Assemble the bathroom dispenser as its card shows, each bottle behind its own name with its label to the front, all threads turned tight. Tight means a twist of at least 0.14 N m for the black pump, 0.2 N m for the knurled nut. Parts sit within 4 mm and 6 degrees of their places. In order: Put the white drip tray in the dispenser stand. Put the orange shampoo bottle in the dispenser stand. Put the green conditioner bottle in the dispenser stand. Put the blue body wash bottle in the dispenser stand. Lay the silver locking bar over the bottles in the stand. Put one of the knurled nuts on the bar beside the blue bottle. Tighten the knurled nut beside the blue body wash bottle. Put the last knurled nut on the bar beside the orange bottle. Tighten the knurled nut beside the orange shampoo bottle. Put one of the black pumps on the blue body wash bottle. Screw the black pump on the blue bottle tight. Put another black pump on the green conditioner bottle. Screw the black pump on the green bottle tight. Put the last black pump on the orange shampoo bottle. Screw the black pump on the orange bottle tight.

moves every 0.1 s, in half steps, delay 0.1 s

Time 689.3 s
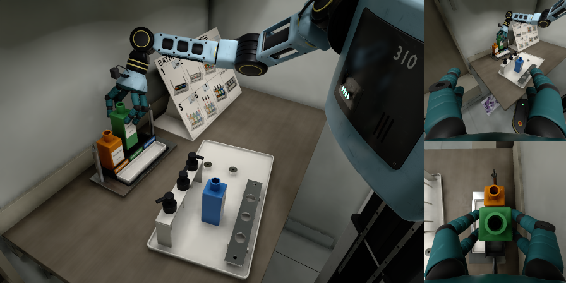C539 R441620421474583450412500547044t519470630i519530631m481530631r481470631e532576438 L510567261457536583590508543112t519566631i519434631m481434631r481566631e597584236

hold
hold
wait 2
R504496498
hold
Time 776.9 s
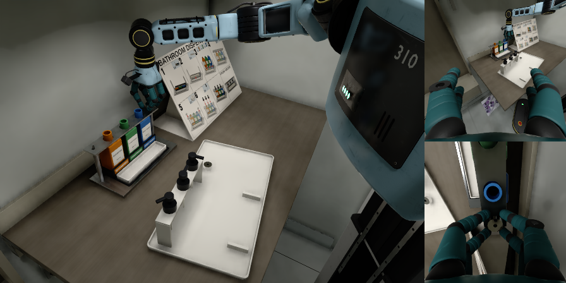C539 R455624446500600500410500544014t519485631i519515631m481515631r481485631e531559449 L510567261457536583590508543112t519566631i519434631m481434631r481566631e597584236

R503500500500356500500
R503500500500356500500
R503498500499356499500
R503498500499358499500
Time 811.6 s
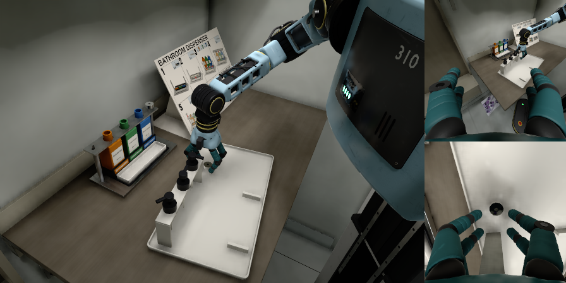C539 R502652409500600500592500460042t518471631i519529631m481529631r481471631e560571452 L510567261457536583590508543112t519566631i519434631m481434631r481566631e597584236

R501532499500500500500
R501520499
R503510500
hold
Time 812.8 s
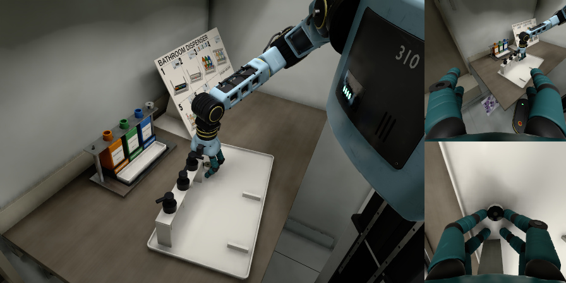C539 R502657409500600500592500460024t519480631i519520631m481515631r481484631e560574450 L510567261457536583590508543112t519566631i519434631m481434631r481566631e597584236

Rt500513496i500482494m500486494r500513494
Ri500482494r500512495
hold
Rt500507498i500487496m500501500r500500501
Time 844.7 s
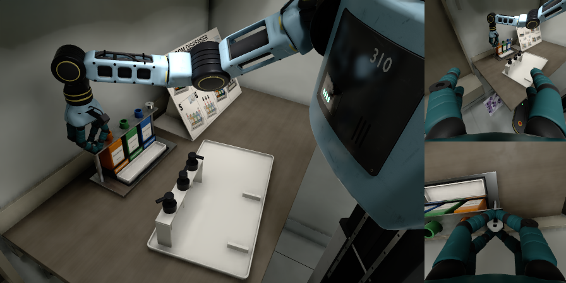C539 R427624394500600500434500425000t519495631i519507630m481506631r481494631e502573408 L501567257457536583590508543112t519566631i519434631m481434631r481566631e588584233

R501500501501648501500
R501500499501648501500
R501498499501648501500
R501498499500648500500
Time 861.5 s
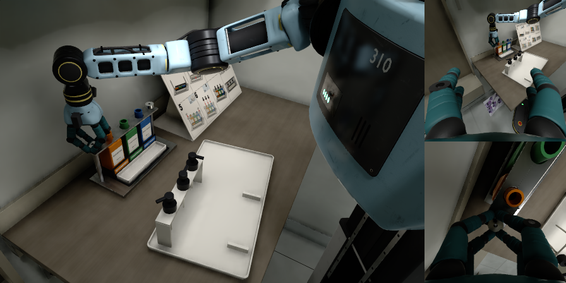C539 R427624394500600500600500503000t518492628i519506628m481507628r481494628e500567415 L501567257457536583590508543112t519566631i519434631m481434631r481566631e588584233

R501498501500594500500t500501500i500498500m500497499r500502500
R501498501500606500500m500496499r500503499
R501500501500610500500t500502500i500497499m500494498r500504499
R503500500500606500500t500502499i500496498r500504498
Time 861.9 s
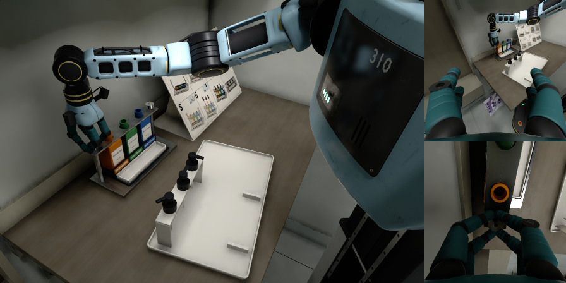C539 R427624394500600500589500455000t518492629i519506628m481508629r481494628e501568414 L501567257457536583590508543112t519566631i519434631m481434631r481566631e588584233

R503500500500578500500t500499500i500501500m500498499r500499500
Rt500492501i500510502m500507501r500491502
Rt500489502i500516503m500513502r500485503
Rt500490502i500517504m500513502r500485503
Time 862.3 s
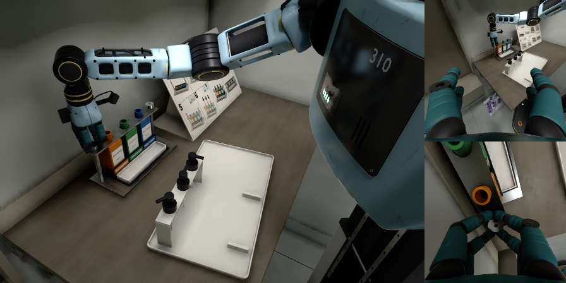C539 R427624394500600500564500423004t518487630i519507628m481511630r481491629e501569413 L501567257457536583590508543112t519566631i519434631m481434631r481566631e588584233

Ri500514502
Rt500496501i500505501
R501500501t501497500m500501500r500498500
Rt501492500i500503500m500505500r500495500
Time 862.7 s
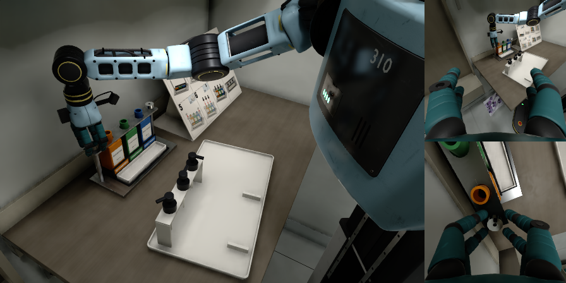C539 R427624393500600500563500423026t518480631i519522631m481521631r481479631e501569413 L501567257457536583590508543112t519566631i519434631m481434631r481566631e588584233

R499500499t500492500m500504500
R494500495t500492500
R488500489
R487500488i500501500
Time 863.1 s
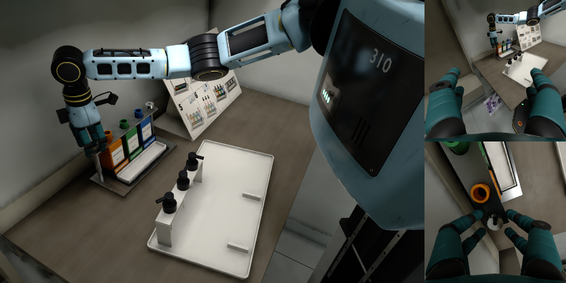C539 R426624393500600500563500423037t519472631i519525631m481525631r481475631e501569412 L501567257457536583590508543112t519566631i519434631m481434631r481566631e588584233

R487498488t500501500
R488498489t500503500
R493498493t500504500
hold
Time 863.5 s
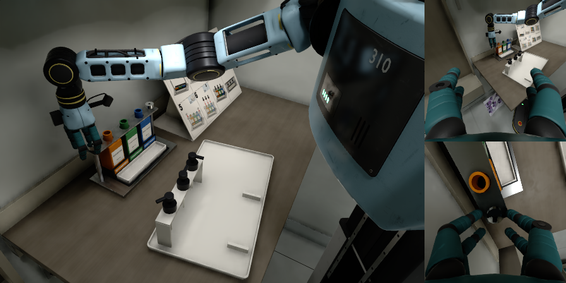C539 R424624391500600500563500423037t519472631i519525631m481525631r481474631e499567409 L501567257457536583590508543112t519566631i519434631m481434631r481566631e588584233

hold
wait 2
Rt500511500i500488500m500488500r500513500
R501498501t500512500
Rt500506500i500498499m500494499r500506499
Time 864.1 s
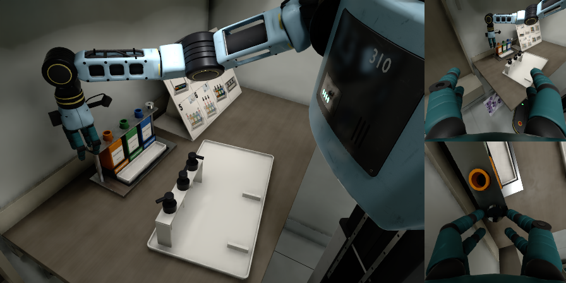C539 R423624391500600500563500423032t519476631i519525631m481523631r481476632e498567408 L501567257457536583590508543112t519566631i519434631m481434631r481566631e588584233

Rt500512494i500479491m500485492r500515492
Rt500524488i500461479m500470481r500529481
Rt500532481i500451466m500463471r500538471
R500498503500510500500i500451467m500472478r500528478
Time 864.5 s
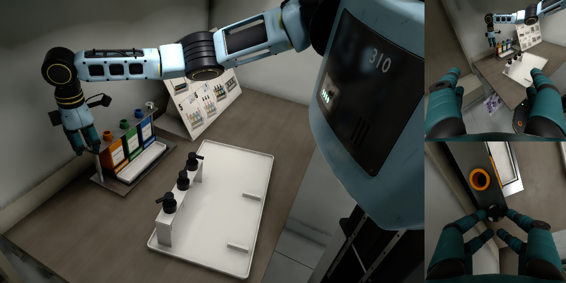C539 R423624391500600500564500423031t518478631i519525632m481506626r481494626e498567408 L501567257457536583590508543112t519566631i519434631m481434631r481566631e588584233

R499498504500528500500t500529484i500456469m500470478r500530478
R499498507501544501500
R497498509501552501500
R499498510501556501500m500470476r500530476
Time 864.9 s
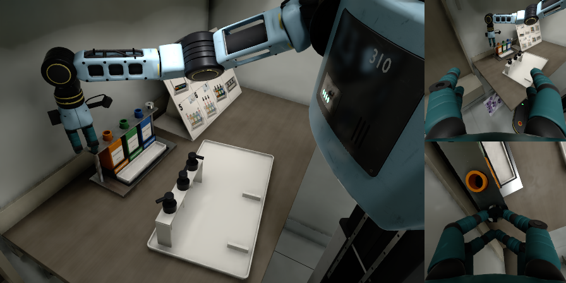C539 R423624391500600500554500416018t518484629i519517630m481504626r481495626e498567408 L501567257457536583590508543112t519566631i519434631m481434631r481566631e588584233

R499498510500556500500
R499498510500558500500
R499498510500558500500
R500498508501552501500
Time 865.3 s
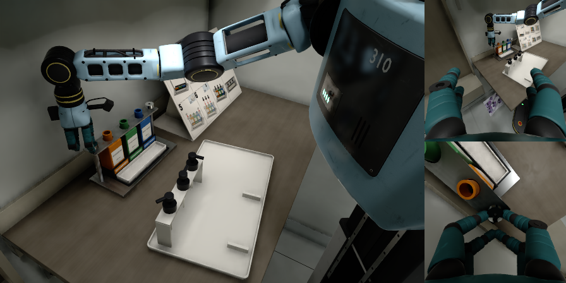C539 R422624393500600500526500403018t518483629i519517630m481504626r481495626e498567407 L501567257457536583590508543112t519566631i519434631m481434631r481566631e588584233

R502498507501540501500
R500498506500530500500
R502498504500522500500
R502498504500520500500
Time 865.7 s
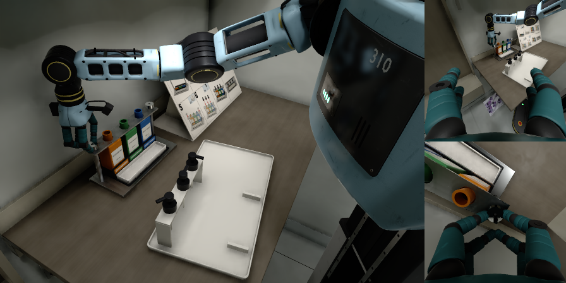C539 R422624394500600500502500400018t518483629i519518630m481504626r481495626e498567407 L501567257457536583590508543112t519566631i519434631m481434631r481566631e588584233

R502498504500520500500
R502498504500518500500
hold
R501498501
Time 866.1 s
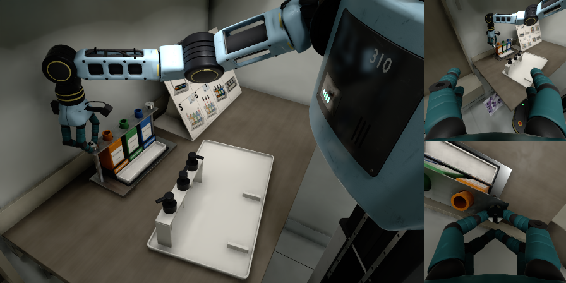C539 R422624394500600500491500400018t518483629i519518630m481504626r481495626e498567407 L501567257457536583590508543112t519566631i519434631m481434631r481566631e588584233

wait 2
Rt501523489i499464479m500476483r500524483
Rt500508497i500486495m500491495r500509495
Rt500499500i500501500m500501500r500499500
Rt500497500i500503500m500503500r500497500
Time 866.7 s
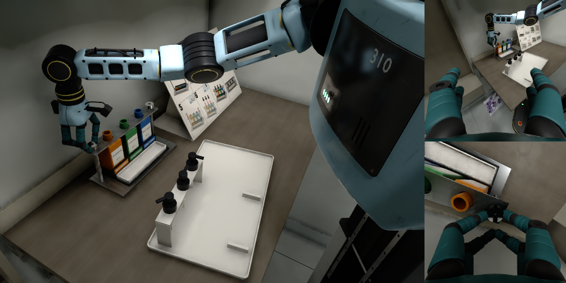C539 R422624394500600500489500401020t517482629i519518630m481505626r481494626e498567407 L501567257457536583590508543112t519566631i519434631m481434631r481566631e588584233

Rt500496500i500505500m500504500r500496500
Rm500503500
Rt500498500i500502500
Rt501499501i500501500m500511503r500490503
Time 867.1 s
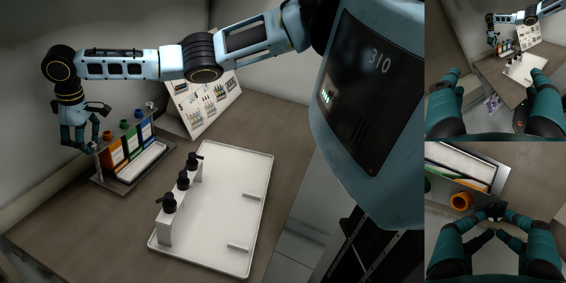C539 R422624394500600500489500401028t517478629i519523630m481509626r481490626e498567407 L501567257457536583590508543112t519566631i519434631m481434631r481566631e588584233

Rt501498502i500501501m500513504r500488504
Rm500512504r500488504
Rt501498501i500501500m500508502r500492502
Ri500501500
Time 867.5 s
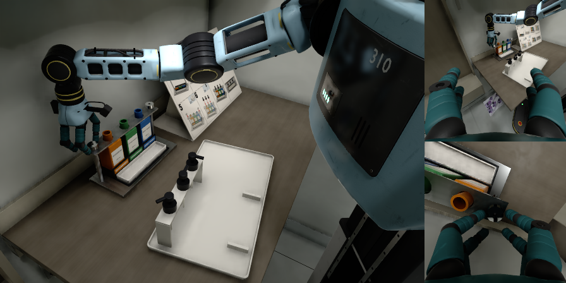C539 R422624394500600500489500401031t518477631i519524631m481521630r481479630e498567407 L501567257457536583590508543112t519566631i519434631m481434631r481566631e588584233

hold
Rt500499500
Rt500499500
R503492503
R501480501t500499500
R503462500502498507500t500502500i500496500m500497500r500503500e505498521
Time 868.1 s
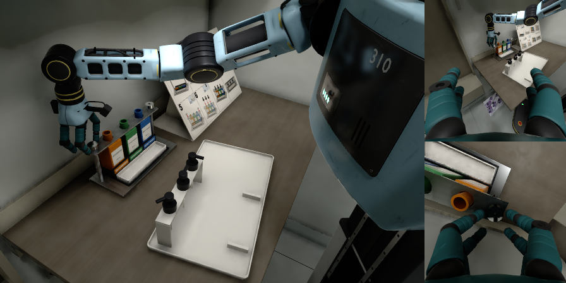C539 R422624394500600500489500401033t519475631i519525631m481524631r481476631e498567407 L501567257457536583590508543112t519566631i519434631m481434631r481566631e588584233

R506448500501496517500t500507499i500489498m500490498r500510498
R515442498503490535500t500503499i500495499m500496499r500504499
R534444493503482552500t500499501i500502501m500502501r500498501
R555456482505472568500t500497501i500505501
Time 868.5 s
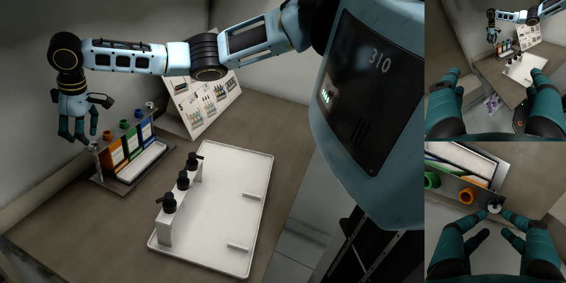C539 R422616394488599501492500400022t519479630i519518630m481518630r481482630e501569413 L501567257457536583590508543112t519566631i519434631m481434631r481566631e588584233

R574474473510464575500
R588490464514458576500
R596502458518454571500
R604510452524448566500
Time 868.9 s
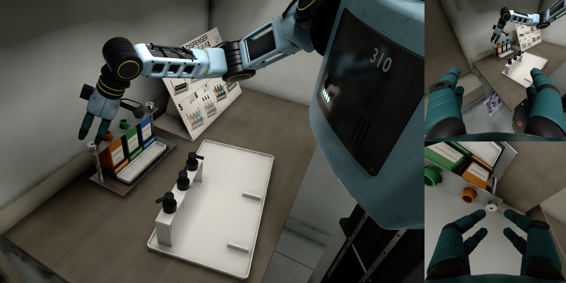C539 R432611390449586502510508401030t519477631i519523631m481522631r481478631e520578430 L501567257457536583590508543112t519566631i519434631m481434631r481566631e588584233

R613514446532442557500
R621516443538434541500
R628514441543430521500
R625514444545432495500
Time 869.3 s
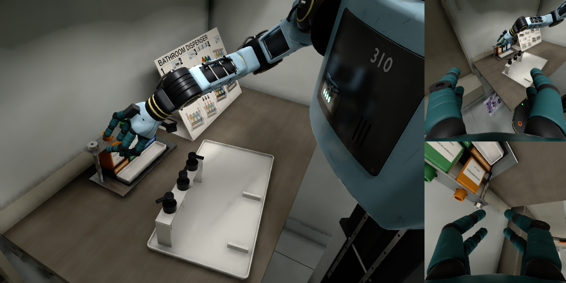C539 R450613382426567495535532412030t519477631i519523631m481523631r481477631e539577442 L501567257457536583590508543112t519566631i519434631m481434631r481566631e588584233

R617514450546436474500
R607510461544440456500
R599500472540444442500
R593494485536450432500
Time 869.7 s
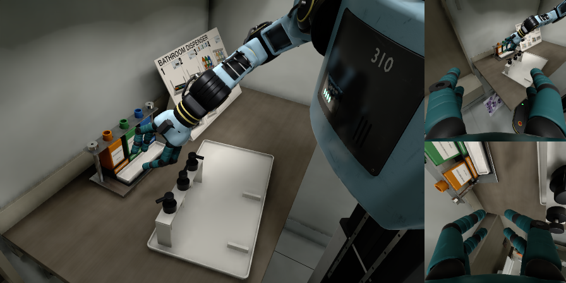C539 R469615374439579489567543439030t519477631i519523631m481523631r481477631e540571447 L501567257457536583590508543112t519566631i519434631m481434631r481566631e588584233

R587490491531456428500
R575494496527462430500
R562504498522470435500
R544514500518478446500
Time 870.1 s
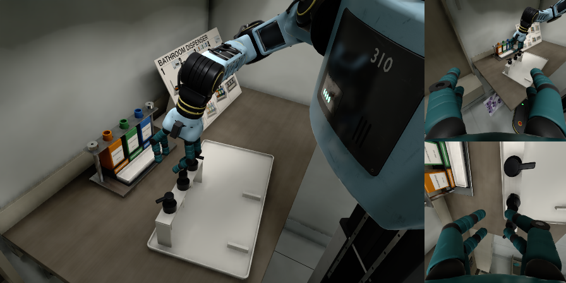C539 R483615372475597494591521464030t519477631i519523631m481523631r481477631e532570444 L501567257457536583590508543112t519566631i519434631m481434631r481566631e588584233

R528520499513484457500
R514518499509490470500
R506512500
hold
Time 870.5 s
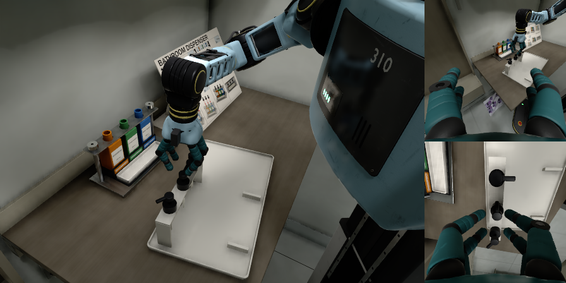C539 R488618372498600499596502473030t519477631i519523631m481523631r481477631e527573439 L501567257457536583590508543112t519566631i519434631m481434631r481566631e588584233

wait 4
R501500501
hold
R501500501
hold
hold
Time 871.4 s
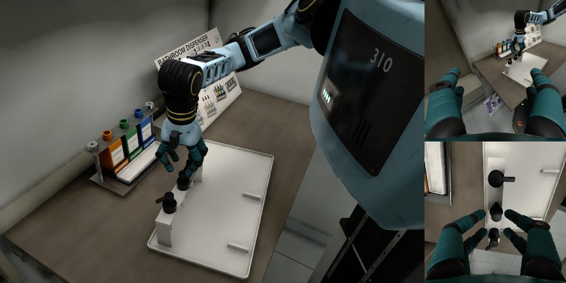C539 R488618372500600500596500474030t519477631i519523631m481523631r481477631e526574438 L501567257457536583590508543112t519566631i519434631m481434631r481566631e588584233

R503510500
R503524500
R503538500
R503548500
R503554500
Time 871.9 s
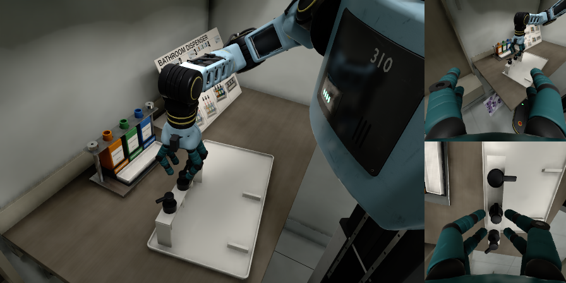C539 R488622372500600500596500474030t519477631i519523631m481523631r481477631e526575438 L501567257457536583590508543112t519566631i519434631m481434631r481566631e588584233

R503554500
R503548500
R503540500
R504526501
